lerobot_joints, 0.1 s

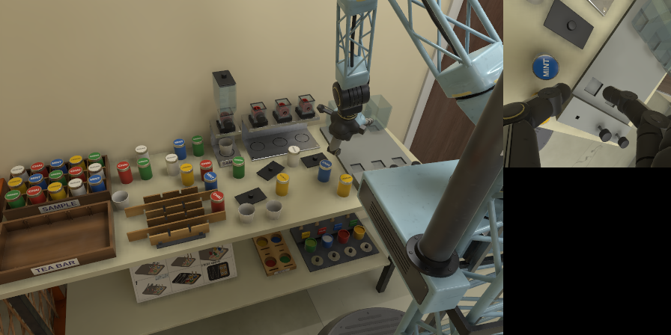R joints -41 42 -24 135 22 -8 53, 564 87 150, 33 -20 -92, 57 -74 36, 43, tips 0 -34 175, 30 125 157, 0 32 178, -30 123 159. Torso joints 608. Base. Camera -402 600 962, 73 -15 -66, -19 -98 1
{"j1.pos": -40.6, "j2.pos": 41.8, "j3.pos": -23.7, "j4.pos": 135.2, "j5.pos": 22.2, "j6.pos": -8.2, "j7.pos": 53.0, "grip.pos": 28, "thumb_x.pos": 0.0, "thumb_y.pos": -34.4, "thumb_z.pos": 175.5, "index_x.pos": 30.3, "index_y.pos": 124.7, "index_z.pos": 157.0, "middle_x.pos": 0.0, "middle_y.pos": 32.0, "middle_z.pos": 177.8, "ring_x.pos": -30.3, "ring_y.pos": 122.6, "ring_z.pos": 158.9, "t1.pos": 608.2, "forward.pos": 0.0, "left.pos": 0.0, "turn_left.pos": 0.0}

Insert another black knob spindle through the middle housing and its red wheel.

{"j1.pos": -36.6, "j2.pos": 42.6, "j3.pos": -26.6, "j4.pos": 132.7, "j5.pos": 16.8, "j6.pos": 4.8, "j7.pos": 46.9, "grip.pos": 28, "thumb_x.pos": 0.0, "thumb_y.pos": -34.9, "thumb_z.pos": 175.5, "index_x.pos": 30.3, "index_y.pos": 124.5, "index_z.pos": 157.2, "middle_x.pos": 0.0, "middle_y.pos": 32.9, "middle_z.pos": 177.7, "ring_x.pos": -30.3, "ring_y.pos": 124.9, "ring_z.pos": 156.7, "t1.pos": 608.2, "forward.pos": 0.2, "left.pos": 0.0, "turn_left.pos": 0.0}
